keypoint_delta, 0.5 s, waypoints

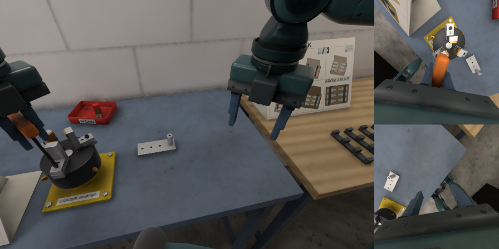R 126 231 260, 0 100 1, 87 0 -49, 70. L -276 233 228, 1 100 0, 58 -1 82, 18. Base. Head -10 41. Camera 456, 0 66 75, 100 0 0

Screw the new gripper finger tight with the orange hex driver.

R500500500499501500499501500 L495503499500500466504500536 B500500500 E501500
